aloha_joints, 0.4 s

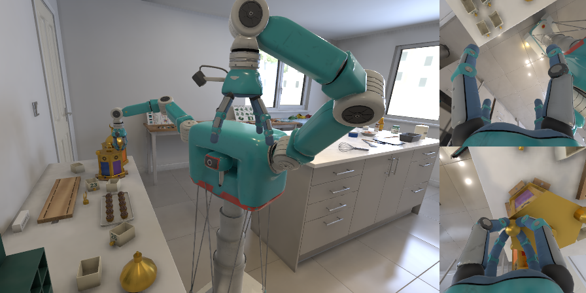R joints 74 122 -95 81 -66 77 -137, 230 -735 183, -1 0 -100, 29 -96 0, 19, tips 0 -16 123, 16 0 123, 0 17 123, -17 0 123. L joints 137 77 -94 88 -50 114 -47, 378 318 483, 0 0 -100, 0 -100 0, 126, tips 0 73 123, 73 0 123, 0 -73 123, -73 0 123. Torso joints 415. Base. Camera 731 604 577, -69 -67 -27, -70 71 4
[2.393, 1.340, -1.644, 1.529, -0.880, 1.989, -0.816, 1.00, 0.000, 0.073, 0.123, 0.073, 0.000, 0.123, 0.000, -0.073, 0.123, -0.073, 0.000, 0.123, 1.285, 2.134, -1.653, 1.411, -1.144, 1.348, -2.397, 0.15, 0.000, -0.016, 0.123, 0.016, 0.000, 0.123, 0.000, 0.017, 0.123, -0.017, 0.000, 0.123, 0.415, 0.000, 0.000, 0.000]

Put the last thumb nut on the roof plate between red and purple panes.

[2.393, 1.340, -1.644, 1.529, -0.880, 1.989, -0.816, 1.00, 0.000, 0.073, 0.123, 0.073, 0.000, 0.123, 0.000, -0.073, 0.123, -0.073, 0.000, 0.123, 1.277, 2.129, -1.667, 1.413, -1.137, 1.327, -2.400, 0.04, 0.000, -0.007, 0.119, 0.003, 0.004, 0.117, -0.001, 0.004, 0.118, -0.003, 0.004, 0.116, 0.415, 0.000, 0.000, 0.000]
